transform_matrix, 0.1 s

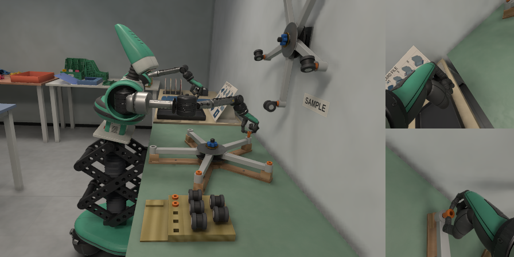R 743 -78 104, 0 -4 -100, 100 9 0, 11, tips 17 29 107, 18 64 108, 6 45 63, -10 42 56, -22 42 51. L 481 398 206, 0 -1 -100, -99 10 0, 0, tips 21 -44 80, 18 -48 125, 6 -44 74, -10 -40 66, -22 -39 60. Base. Camera 277 -1485 590, 9 95 -31, 100 -8 6
right matrix: -0.087 0.996 -0.001 0.743 0.995 0.087 -0.040 -0.078 -0.040 -0.005 -0.999 0.104; gripper: 0.011; thumb: 0.017 0.029 0.107; index: 0.018 0.064 0.108; middle: 0.006 0.045 0.063; ring: -0.010 0.042 0.056; little: -0.022 0.042 0.051
left matrix: -0.100 -0.995 -0.002 0.481 -0.995 0.100 -0.005 0.398 0.005 0.001 -1.000 0.206; gripper: 0.000; thumb: 0.021 -0.044 0.080; index: 0.018 -0.048 0.125; middle: 0.006 -0.044 0.074; ring: -0.010 -0.040 0.066; little: -0.022 -0.039 0.060
base: 0.000 0.000 0.000

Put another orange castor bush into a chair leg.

right matrix: -0.087 0.996 -0.001 0.743 0.995 0.086 -0.041 -0.078 -0.041 -0.004 -0.999 0.099; gripper: 0.000; thumb: 0.018 0.037 0.103; index: 0.020 0.054 0.103; middle: 0.006 0.045 0.062; ring: -0.010 0.042 0.057; little: -0.022 0.042 0.050
left thumb: 0.021 -0.045 0.080; middle: 0.007 -0.044 0.074; ring: -0.010 -0.040 0.067; little: -0.022 -0.038 0.060
